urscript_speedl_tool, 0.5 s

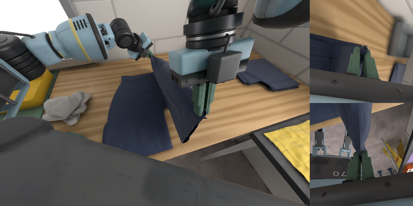R 100 187 117, 17 92 -35, 96 -8 27, 4. L -26 310 535, 44 70 56, 74 -64 21, 8. Base. Head 15 55. Camera 1249, 0 82 57, 100 0 0

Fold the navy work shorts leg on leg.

speedl(in_tool([-0.010, 0.098, 0.012, 0.02, 0.00, 0.08]), a=5) # right
rq_move(241) # right
speedl(in_tool([-0.050, 0.107, 0.075, -0.03, -0.05, 0.07]), a=5) # left
rq_move(244) # left
set_base([-0.046, 0.059, 0.091])
set_head([0.00, 0.00])
